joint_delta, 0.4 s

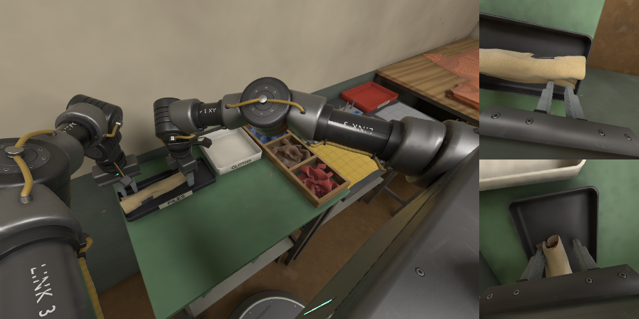R joints 91 -20 -131 35 -64 33 63, 620 25 20, 0 0 -100, -100 0 0, 50. L joints 92 9 -115 49 -72 17 125, 661 199 37, 0 0 -100, 12 99 0, 21. Torso joints 753. Base. Camera 161 175 615, 52 -43 -74, -60 -80 5

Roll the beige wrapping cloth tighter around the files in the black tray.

R500500501501500500500500 L486498501490508493506500
